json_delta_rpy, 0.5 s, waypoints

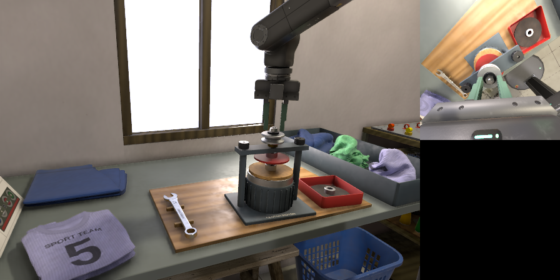R 566 111 250, -1 0 -100, -65 -76 0, 31. Base. Camera -19 618 423, 85 -45 -28, -47 -88 2

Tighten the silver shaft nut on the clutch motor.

{"arm": {"position": {"x": 0.2, "y": -0.2, "z": 0.3}, "rotation": {"roll": 0.1, "pitch": -0.5, "yaw": 5.0}, "grip": 0.00}, "base": {"forward": -0.1, "left": -0.1, "turn_left": 0.0}}
